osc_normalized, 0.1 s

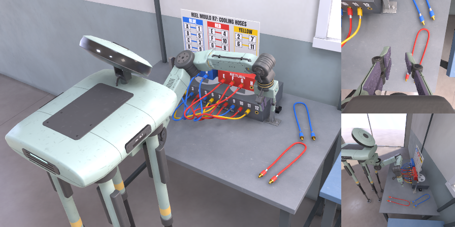R 608 -340 244, 28 1 -96, 3 -100 0, 30. Base. Camera -608 -836 1210, 61 52 -60, 58 -81 -11

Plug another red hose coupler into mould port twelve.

[0.000, 0.000, 0.000, 0.000, 0.000, 0.000, 0.50, 0.009, -0.069, 0.001]
